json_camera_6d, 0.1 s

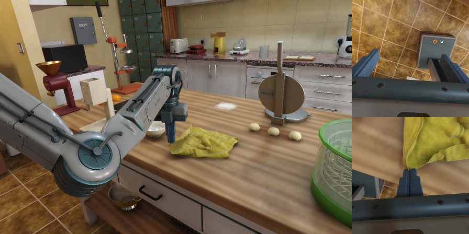R -15 72 756, 7 92 38, 98 1 -20, 0. L -895 -235 948, 6 92 39, 92 9 -38, 110. Camera 427, -6 -92 -38
{"right": {"position": [-0.015, 0.072, 0.756], "rotation": [0.192, -0.390, 0.901, 0.979, 0.014, -0.203], "gripper": 0.000}, "left": {"position": [-0.895, -0.235, 0.948], "rotation": [0.383, -0.379, 0.843, 0.922, 0.094, -0.376], "gripper": 0.110}}

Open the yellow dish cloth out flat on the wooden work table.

{"right": {"position": [-0.053, 0.090, 0.777], "rotation": [0.286, -0.385, 0.877, 0.956, 0.055, -0.287], "gripper": 0.001}, "left": {"position": [-0.895, -0.235, 0.948], "rotation": [0.383, -0.378, 0.843, 0.922, 0.095, -0.376], "gripper": 0.110}}
